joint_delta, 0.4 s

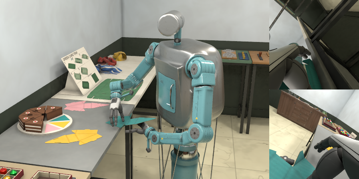R joints 22 41 -37 122 55 -53 2, 393 -79 825, -6 33 -94, 66 72 21, 96, tips 20 -9 122, 21 106 124, 4 106 125. L joints 19 25 -74 92 1 24 -75, 321 -97 779, 78 -62 8, 63 78 -3, 96, tips 16 23 116, 21 -121 114, 4 -121 116. Torso joints 272. Base. Camera 990 1576 1598, -37 -88 -31, -92 39 0

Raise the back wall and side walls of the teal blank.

R486502499488505530473500t487502500i500500500m500500500 L552499475547522386563500t500504498i500500500m500500500 B500500500
